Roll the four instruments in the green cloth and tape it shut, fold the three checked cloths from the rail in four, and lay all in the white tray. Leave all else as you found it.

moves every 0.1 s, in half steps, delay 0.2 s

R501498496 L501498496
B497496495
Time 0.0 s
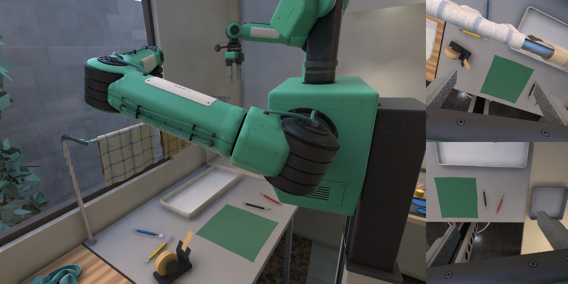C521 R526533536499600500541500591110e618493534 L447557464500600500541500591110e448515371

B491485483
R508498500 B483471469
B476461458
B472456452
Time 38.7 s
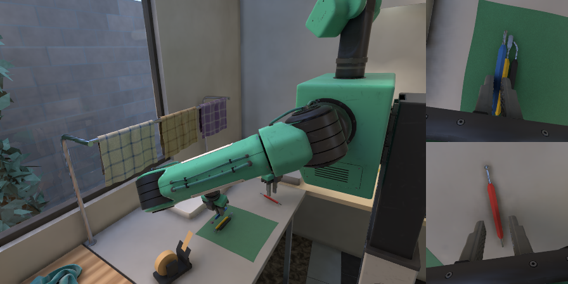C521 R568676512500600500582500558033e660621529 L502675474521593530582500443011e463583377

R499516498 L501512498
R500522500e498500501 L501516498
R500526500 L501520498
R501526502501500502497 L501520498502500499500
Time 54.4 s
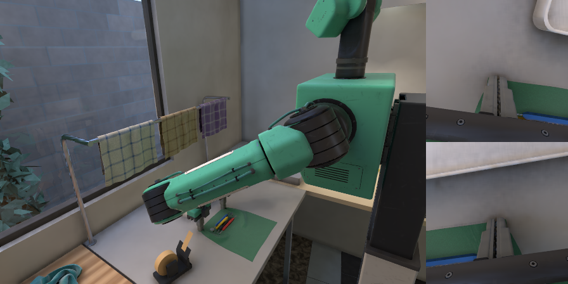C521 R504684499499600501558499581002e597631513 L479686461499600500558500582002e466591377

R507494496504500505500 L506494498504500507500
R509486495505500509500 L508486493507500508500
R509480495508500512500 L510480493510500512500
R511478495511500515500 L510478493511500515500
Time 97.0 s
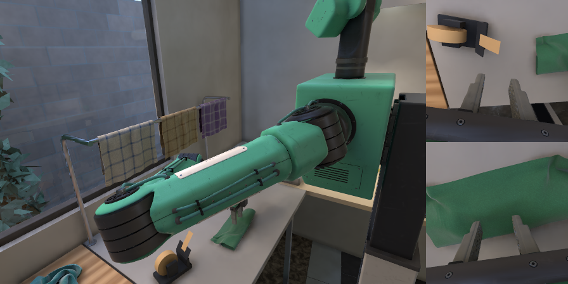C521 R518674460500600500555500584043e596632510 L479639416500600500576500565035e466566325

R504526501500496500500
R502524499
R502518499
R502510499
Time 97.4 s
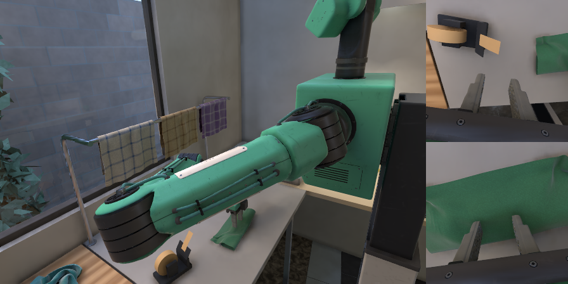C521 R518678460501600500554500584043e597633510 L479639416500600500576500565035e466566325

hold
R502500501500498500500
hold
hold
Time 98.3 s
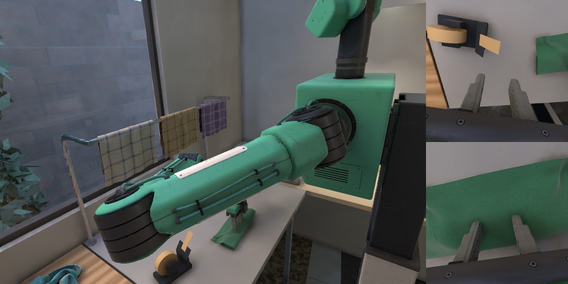C521 R518681460501600500552500585043e597633510 L479639416500600500576500565035e466566325

R510502497
R515502493
R517502493
R519502492
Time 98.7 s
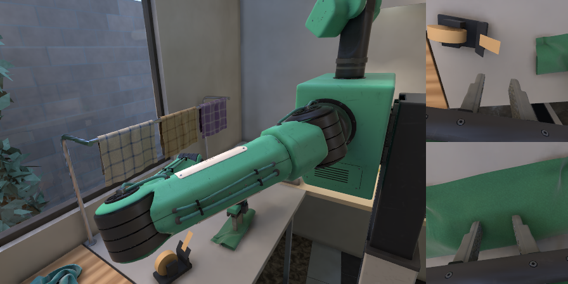C521 R519682460500600500552500585043e598633510 L479639416500600500576500565035e466566325

R518502490
R518502490
R518502490500500500500
R518502490
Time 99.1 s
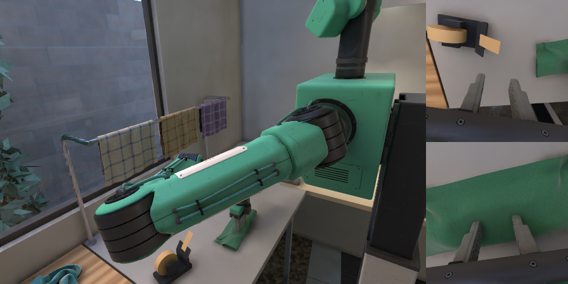C521 R521682458500600500552500585043e600634509 L479639416500600500576500565035e466566325

R518502490
R516500491
R516502491
R518502490
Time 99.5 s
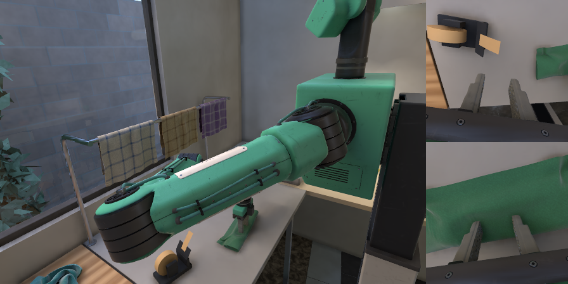C521 R524682456500600500552500585043e602635509 L479639416500600500576500565035e466566325

R518502490
R519502492
R519502492
R518502490
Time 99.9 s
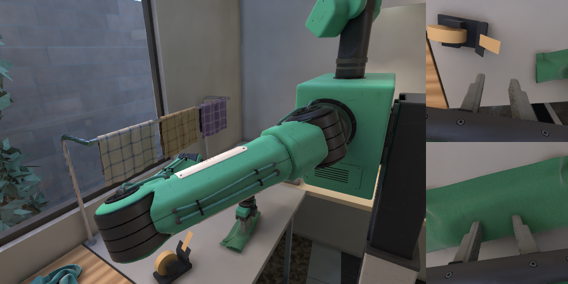C521 R527682454500600500552500585043e603636508 L479639416500600500576500565035e466566325

R518502490
R517502493
R511502496
hold
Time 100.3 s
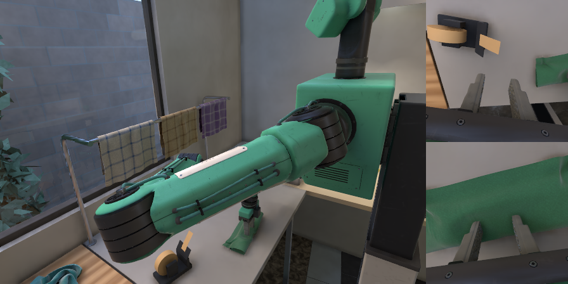C521 R531682452500600500552500585043e605637508 L479639416500600500576500565035e466566325

hold
R502494501
R502486501
R499474502
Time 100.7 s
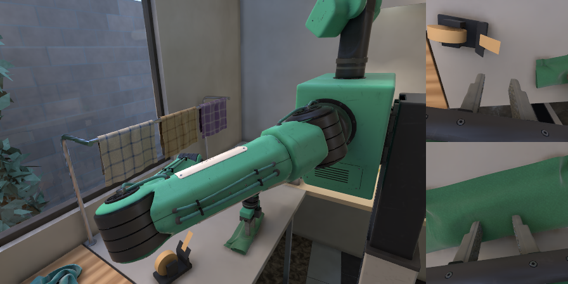C521 R531682452500600500552500585043e606637508 L479639416500600500576500565035e466566325

R494464506
R485468513
R478476517
R480486517500502500500
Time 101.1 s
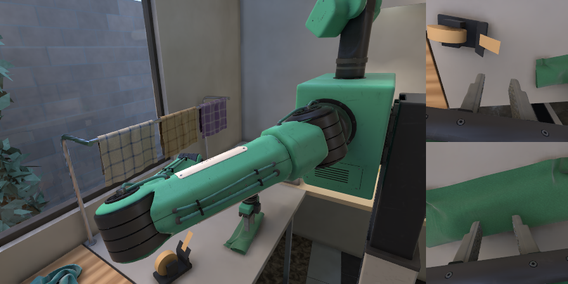C521 R531677453500600500552500585043e604636508 L479639416500600500576500565035e466566325

R487490512
R495494506
hold
hold
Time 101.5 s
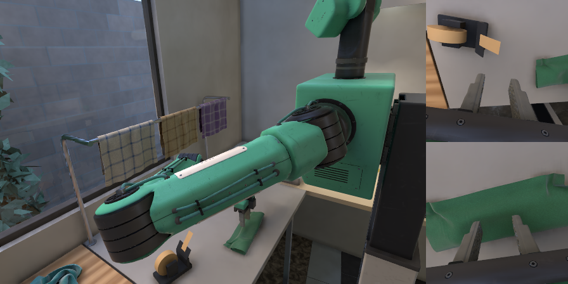C521 R526673456500600500553500585043e601635509 L479639416500600500576500565035e466566325

R504504499
R504510499
R505516496500498500500
R509522495
R509526495501498502500
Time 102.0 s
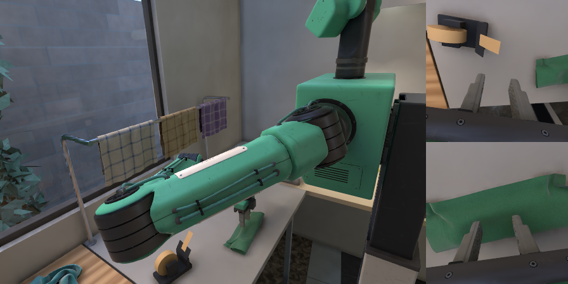C521 R526674456500600500553500585043e601635509 L479639416500600500576500565035e466566325

R507524496499498502500
R507518496
R506512498500498500500
hold
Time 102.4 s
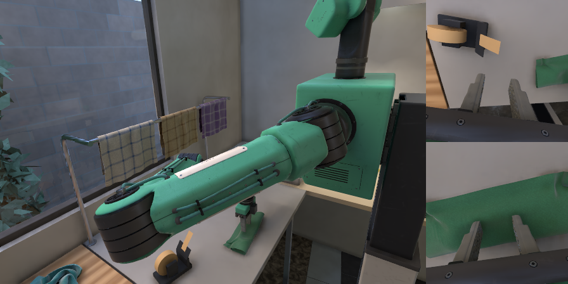C521 R527680455500600500551500586043e603636508 L479639416500600500576500565035e466566325

hold
hold
hold
R502502499
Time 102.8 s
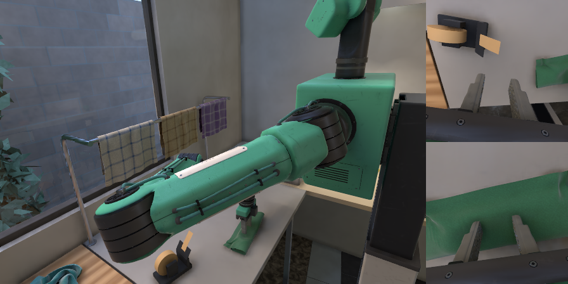C521 R528681455500600500550500586043e604636508 L479639416500600500576500565035e466566325

R502506499
R504506499
R504508501
hold
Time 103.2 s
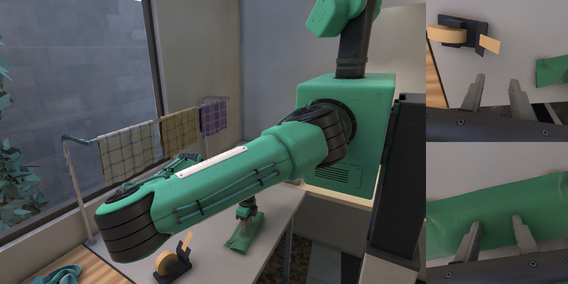C521 R527682454500600500550500586043e604636508 L479639416500600500576500565035e466566325

R504506501
hold
hold
hold
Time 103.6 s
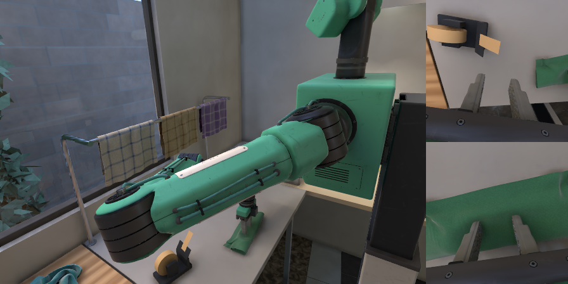C521 R527682454499600500550501586043e604636508 L479639416500600500576500565035e466566325

hold
hold
R506506500
R510506497
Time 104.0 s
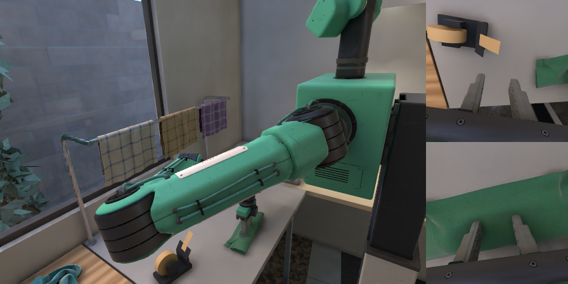C521 R528682454499600500550501586043e604636508 L479639416500600500576500565035e466566325

R511504496
R511504496
R510506497
R510506497
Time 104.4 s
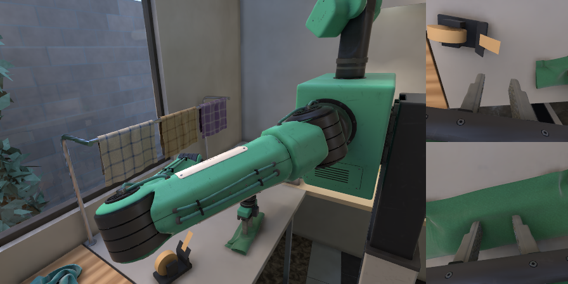C521 R529682454499600500550501586043e605636508 L479639416500600500576500565035e466566325

R511506496
R513504496
R513506496
R511506496
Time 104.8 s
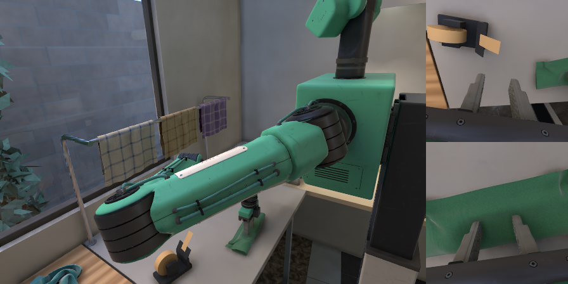C521 R530682453499600500550500586043e605637508 L479639416500600500576500565035e466566325

R511506496
R511506496
R513506496
R513506496
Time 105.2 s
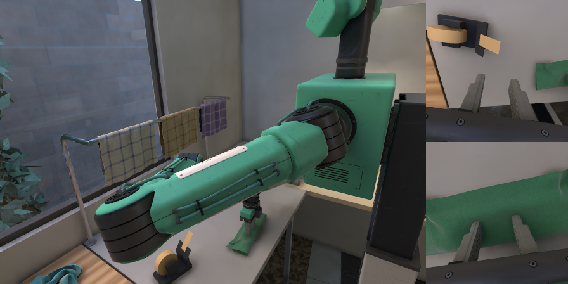C521 R531682452499600500550500586043e606637507 L479639416500600500576500565035e466566325

R513506496
R513506496
R513506496
R513506496
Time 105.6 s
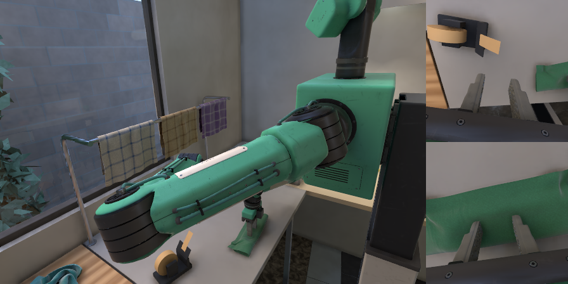C521 R533682451499600500550500586043e607637507 L479639416500600500576500565035e466566325

R513506496
R511506496
hold
hold
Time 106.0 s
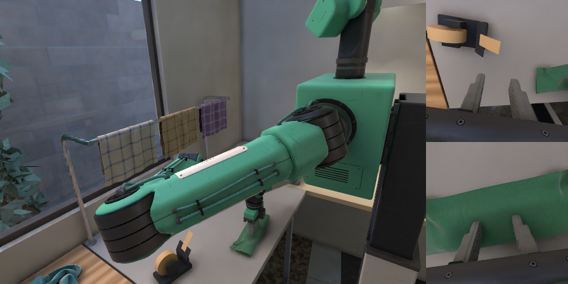C521 R535682450499600500550500586043e609638507 L479639416500600500576500565035e466566325

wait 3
L506498500500504500500
R506502500 L513500500500508500500
R504496501500498500500 L521502502500516500500
R502490501 L530504503500524500500
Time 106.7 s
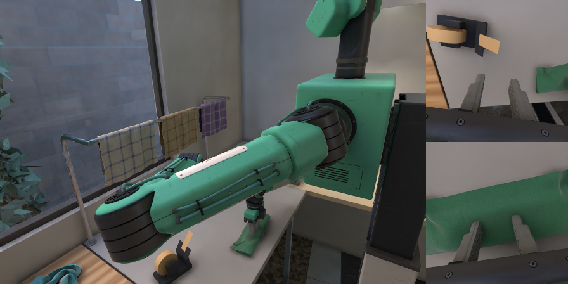C521 R535682450499600500550500586043e609638507 L479639416500600500577500564035e466566325

R502484501500498500500 L539506503500530500500
R503482503500496500500 L541506504500534500500
R502480506499494498500 L543508504500534500500
R502480508499492498500 L543510504500536500500
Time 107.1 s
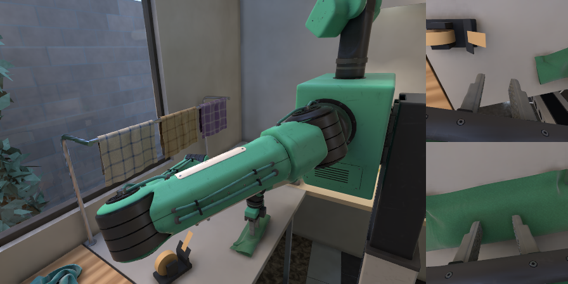C521 R535680450500600500549500587043e609638507 L484640416500600500586499551035e466567326

R505482509500486500500 L541512504501536502500
R507482515500482500497 L539514505501534502500
R508484519500476500500 L538520507498534501500
R508486520500472500500 L538524507500536500500e494514529
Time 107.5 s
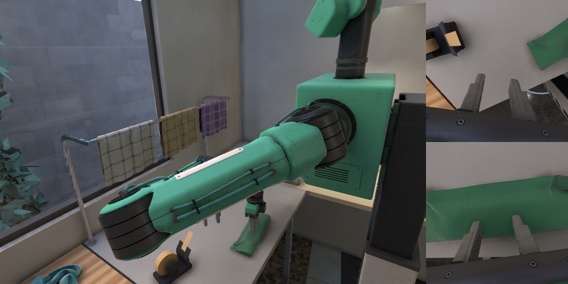C521 R536676452500600500541500591042e607636509 L494643417500600500597500524035e465570330

R509488522498470501500 L534526508500534500500e494512527
R510486526498468501500 L531526507500532500500e496514526
R512488526500466500500 L530528508500530500500e496516526
R510492526500464500500 L525528507500528500500
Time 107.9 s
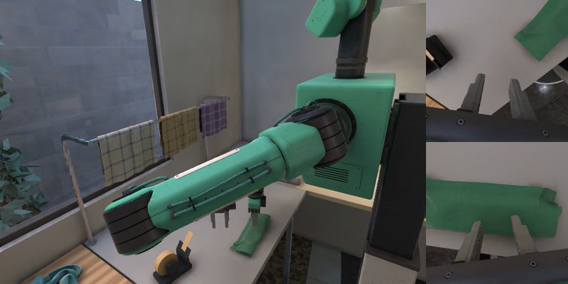C521 R537673457500600500521500598040e607633516 L501648419500600500600500498035e464573335

R510492526500464500500 L523526508500526500500
R511490528500464500500 L525526507500524500500
R512492526500464500500 L525526507500524500500
R511494524500466500497 L523526506500522500500
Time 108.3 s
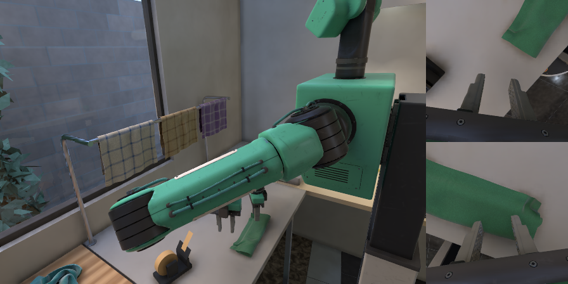C521 R539671462500600500495500600040e607628524 L506654420500600500597500477035e463576340

R511494522498466501496 L519522507500520500500
R511494524500466500500 L516520505500518500500
R511494522500466500500 L514518506500514500500
R511494522500464500500 L512516505500510500500
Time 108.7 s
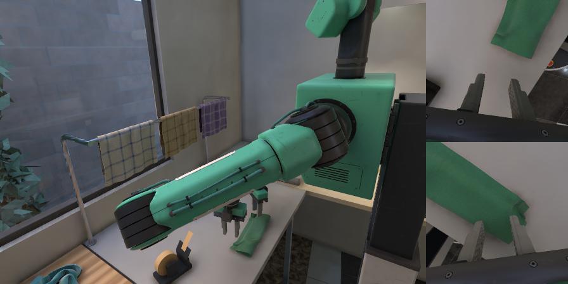C521 R541670467500600500472500596036e608623531 L510659421500600500593500464035e463580345

R513496521500464500500 L510514505500508500500
R513498521500464500500 L509514503500508500500
R510498520500466500500e502472527 L507514504500506500500
R510500520498466499500e502472527 L506514505501504502500
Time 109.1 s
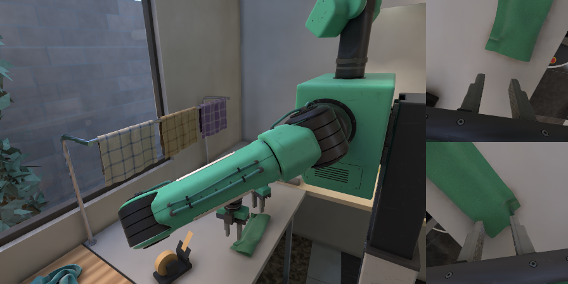C521 R543669472500600500445500583036e610618537 L512664423500600500589500455035e464582348

R512498517498466499500 L506512505501504502500
R512498517500466500500 L507512504500504500500
R511498515501468502500 L506510505502504499500
R508500514500472500500 L505510503500504500500
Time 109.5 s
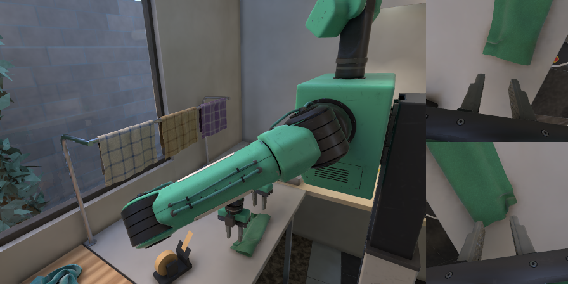C521 R545669476501600499427501569036e611613542 L513667424499600500588500452035e464584350

R507498510500482500500 L504506501
R504498505500490500500 L502502501500502500500
R502500501500494500500 L502500499
R502500501 L502500499
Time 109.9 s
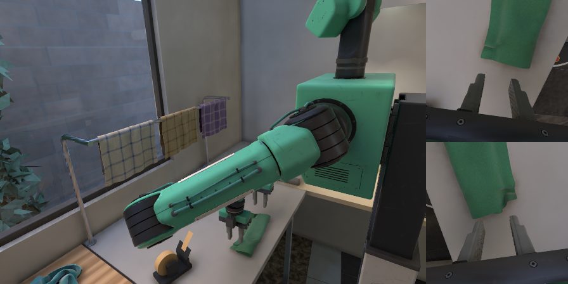C521 R547669479500600500415500552036e612609545 L514669425500600499586500450035e464586351

hold
R502498499
hold
R499502498 L502502501
R499506496500500500497 L504506505500500500497
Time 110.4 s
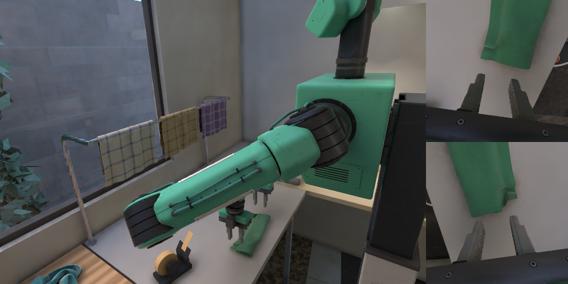C521 R547669479500600500414501550036e612609546 L514669425500600500586500449035e464586351

R496510495 L504512511500498500500
R492516494501500502497 L505520515500498500497
R489522493 L506526519
R489526493500500500497 L506530521
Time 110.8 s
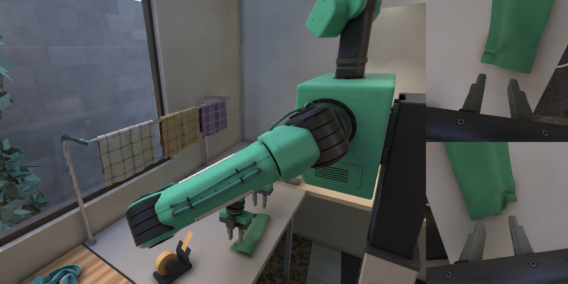C521 R546671479500600500414500550030e611609545 L515671427500600500587500450029e465587353

R491530492500500500500 L508534519e504516526
R492534494 L506536513
R495532497 L504532507
R498526499 L503528503
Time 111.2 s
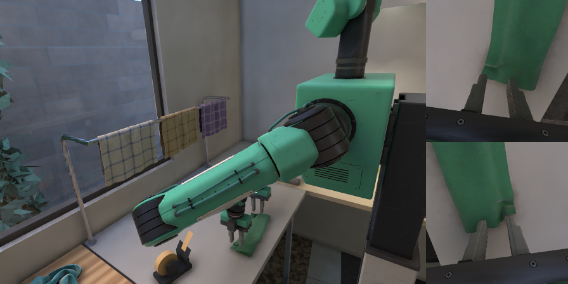C521 R543677477500600500414500550027e610612542 L516679431500600500587500450029e466591358

R501520498 L502520501
R501512498 L502512499
R502506499
L502500499502498499497
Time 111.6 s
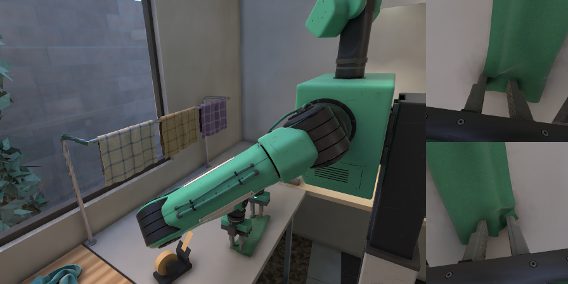C521 R542683477500600500414500550027e609614540 L516684432500600500587500450029e467594360

hold
hold
hold
hold
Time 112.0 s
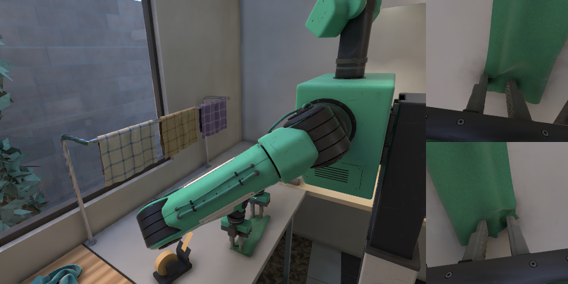C521 R542683477500600500414500551027e609614540 L516685432500600500587500451026e467595360

hold
R502500499 L502502499
R502502499
R502504499 L502504499
R502504499 L500504500
R502504499 L501504498
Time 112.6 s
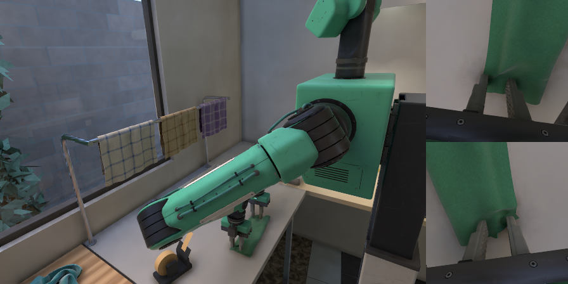C521 R543684477500600500414500551027e610614540 L516685432500600500587500451026e468595360

R502504499500500500494 L501504498501500502496
R503504497 L503504497
R505502496500500500496 L505502496498500501494
R505502496 L505504496
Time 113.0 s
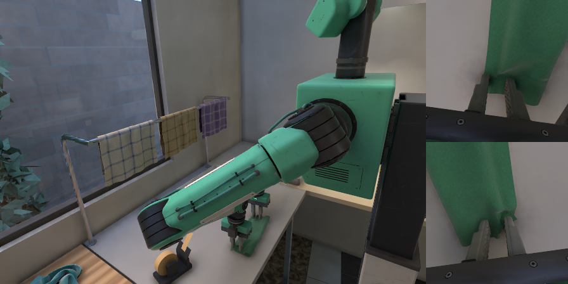C521 R543684477500600500414500551021e610614540 L516686432500600501587500451023e468595360

R506504498501500502495 L505504496500500500496
R508504498
R508502498502500499497 L507502496500500500496
R509502495 L507502496
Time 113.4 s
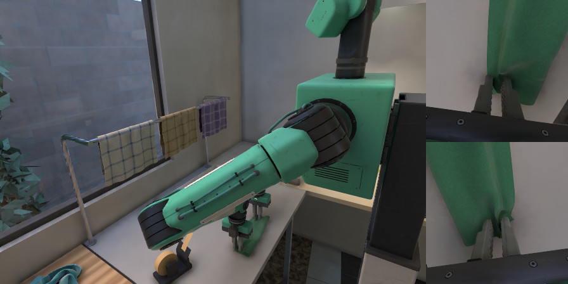C521 R543684477499600500414500550012e610615540 L517686431500600500587500451013e468596360

R507504496500500500497 L507504496501500502497
R507504496 L506504494
R508502498500500500497 L506502494500500500497
hold
